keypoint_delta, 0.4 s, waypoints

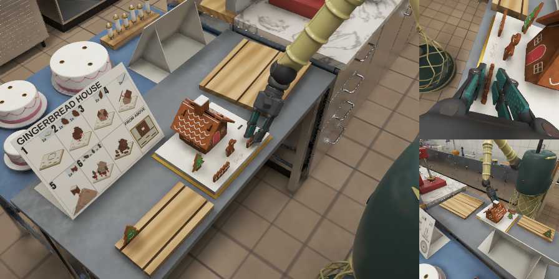R 137 1025 902, -39 78 -49, -78 0 62, 24. Camera 1082, -1 76 65, 100 1 0

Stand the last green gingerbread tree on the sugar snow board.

R510474513500500500500500500
